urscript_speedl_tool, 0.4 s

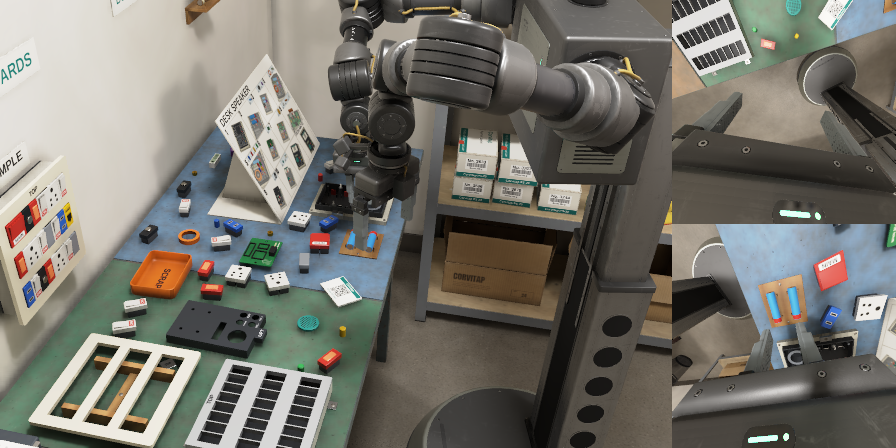R 72 917 1453, 7 100 -2, -97 8 22, 34. L 93 720 1047, 0 100 0, 68 0 73, 110. Base. Camera 1045, 1 56 83, 100 -2 0

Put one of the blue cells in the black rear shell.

speedl(in_tool([0.011, 0.036, 0.131, -0.13, -0.01, 0.03]), a=5) # right
rq_move(177) # right
speedl(in_tool([0.000, 0.000, 0.000, 0.00, 0.00, 0.00]), a=5) # left
rq_move(0) # left
set_base([0.000, 0.000, 0.000])
